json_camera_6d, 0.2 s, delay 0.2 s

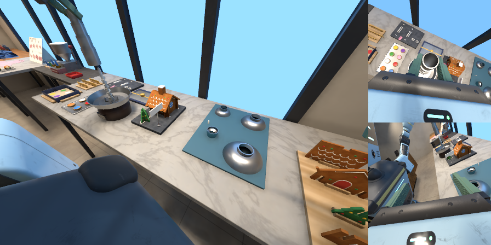R 294 38 153, -90 -12 43, 44 -33 84, 110. L -419 -408 466, 22 11 97, 95 19 -23, 36. Base. Camera 439, 0 -77 -64
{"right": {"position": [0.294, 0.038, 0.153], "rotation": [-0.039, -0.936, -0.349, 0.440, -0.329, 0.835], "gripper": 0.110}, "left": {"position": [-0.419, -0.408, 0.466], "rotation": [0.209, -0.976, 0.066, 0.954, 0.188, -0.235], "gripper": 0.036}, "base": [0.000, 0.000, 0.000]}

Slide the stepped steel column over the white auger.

{"right": {"position": [0.294, 0.038, 0.153], "rotation": [-0.039, -0.936, -0.349, 0.440, -0.329, 0.835], "gripper": 0.110}, "left": {"position": [-0.415, -0.403, 0.474], "rotation": [0.208, -0.976, 0.067, 0.954, 0.187, -0.234], "gripper": 0.000}, "base": [0.000, 0.000, 0.000]}
